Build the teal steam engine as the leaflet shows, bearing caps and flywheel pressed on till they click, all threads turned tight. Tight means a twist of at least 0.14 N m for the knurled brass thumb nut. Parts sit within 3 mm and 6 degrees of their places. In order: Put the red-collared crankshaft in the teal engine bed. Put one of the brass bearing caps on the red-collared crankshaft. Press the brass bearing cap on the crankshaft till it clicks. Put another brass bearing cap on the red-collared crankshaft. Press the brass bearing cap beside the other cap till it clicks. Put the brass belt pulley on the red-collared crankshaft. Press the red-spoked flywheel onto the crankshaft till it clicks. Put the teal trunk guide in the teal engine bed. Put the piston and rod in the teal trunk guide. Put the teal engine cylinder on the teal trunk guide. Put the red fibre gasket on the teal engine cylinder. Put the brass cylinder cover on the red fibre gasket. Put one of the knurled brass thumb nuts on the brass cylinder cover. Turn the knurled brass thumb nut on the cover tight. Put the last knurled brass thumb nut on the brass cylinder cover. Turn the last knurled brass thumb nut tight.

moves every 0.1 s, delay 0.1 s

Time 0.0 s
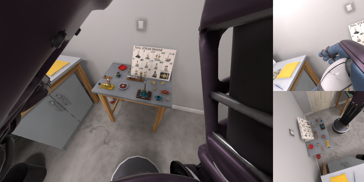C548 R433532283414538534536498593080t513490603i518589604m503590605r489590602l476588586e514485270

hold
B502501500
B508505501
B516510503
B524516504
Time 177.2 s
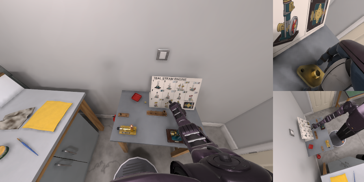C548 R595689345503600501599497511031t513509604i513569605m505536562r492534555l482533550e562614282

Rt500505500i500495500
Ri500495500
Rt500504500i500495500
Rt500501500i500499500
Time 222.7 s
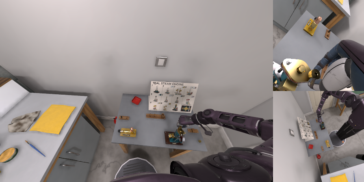C548 R575658308501600500405500533005t512526604i513551605m506537556r492534550l482533545e612564262

R498499500500559501500
R499499499500542500500t504514496i502488496m500500498r500501499l500501499
hold
R498499500500505500500
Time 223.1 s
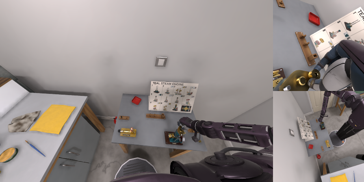C548 R576658308500600500453500588005t512526604i513552605m506537554r492534549l482533544e613560259

R498499500
Rm500501499r500501499l500501499
Rt502508498i501492498m500501500
Rt500501500i500499500m500500501r500499500l500499500
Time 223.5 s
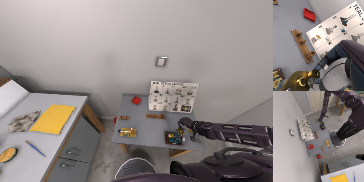C548 R576658307500600500457500590005t512526604i513552605m506537553r492535548l482534543e613560259

R498500500500491500500t500498500i500502500m500499501r500499501l500499501
R497499501501470500500t500497500i500503500
R498499501500451499500
R499500500500442499500
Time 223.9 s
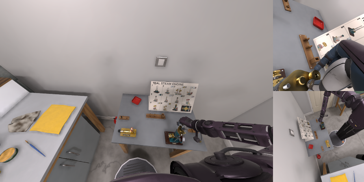C548 R575658308500600501435499576010t512523605i513555605m506537554r492534549l482534544e613560259

R500500500499440499500
R499500500499441500500m500500501r500500501l501500501
R500500501499441499500e488524522
R499500501500441499500m500500502r500500501
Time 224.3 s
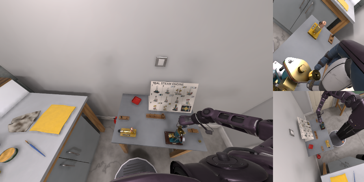C548 R575658307500600501400500504011t512523604i513556606m506537554r492534549l482533544e611567263

R499499501500440499500t500501500i500498500m499500508r500500506l500499506
R499499500499440499500t501506499i501493499m499500507r500500505l500499505e481518530
R499499500499449499500t500501500i500498500m500500506r500500505
R498499501500471499500t501506499i501494498m500500501r500500501
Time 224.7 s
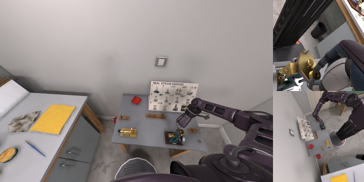C548 R576658307500600501430500429007t513525604i513553605m505536561r492534554l482532549e605575273

R498500500500498500500t501511497i502488496m500500498r500500498l500501498
R499500499500528500500t501514496i502485495l501500498
R500500499500548500500m500500497l501500498
R500499499500558500500t501514496m500500497r500500498l501500498
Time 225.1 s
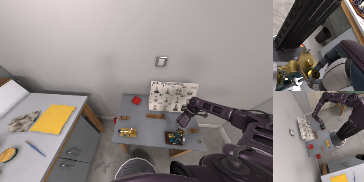C548 R576659307500600500424501435005t512526604i513552605m505536560r492534553l482533548e604576275

R499499500500561501500r500500498
R499499500501561501500m500500497r500500498l500500498
R499499500501560500500r500500498l500500498
R499499500500560500500
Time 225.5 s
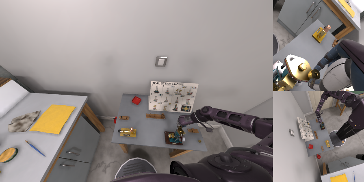C548 R575658308500600501401500513005t511526604i513551605m505537556r492534551l483533546e610568264

R499499500500560500500t504514495m500500498r500500498l500501498
R498499500501560501500
R498499500501551500500t502508498i501492498
R498499499500530500500t500501500i500499500m500500501r500500501l500499501
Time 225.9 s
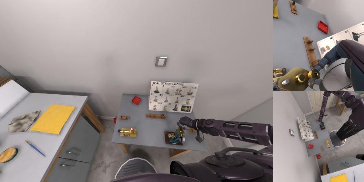C548 R576658308500600501442499582005t512526604i513552605m505537554r492534549l482534544e613560259

R498499500500502500500t499498500i500502500
R498500501500472500500t500496500i500503499
R498500501500451499500t500497500
R499500500500442499500
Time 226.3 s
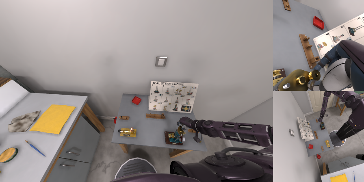C548 R576658308500600501435499576010t511523604i513554605m505537555r492534550l482533545e613560259

R499499500499440499500m500500501r500500501l500500501
R499499500499440500500t501500500i500501501m500500504r500500502l500500502
R499500500499441499500m500500504r500499502l500500503
R499500500500441499500t502500500m500500504r500500502e485525527
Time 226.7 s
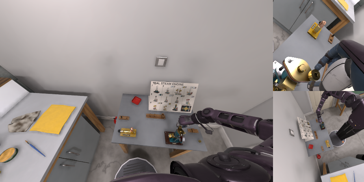C548 R576658307500600501400500503011t511522604i513556605m505536558r492533551l482533546e611567263

R499500500500440499500t501503500i500497500m500500504r499501504l500500503
R498499500499439500500t501505499i500495499m500500502e481516532
R498499500499449499500t501502500i500497500m500500502
R498499501499471499500t500502500i500497500r500500501
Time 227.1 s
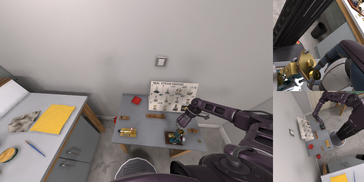C548 R576658307500600501430500429008t513524604i513554605m506536562r491534555l482533549e605575273

R498500500500498500500t501507499i501492498m500500499r500500499l501500499
R499500499500528500500t501512496i502486495m500500497r500500497l501500498
R500499499500549500500t501513496
R499499499500558500500t501514495i502486495m500500497l501500498
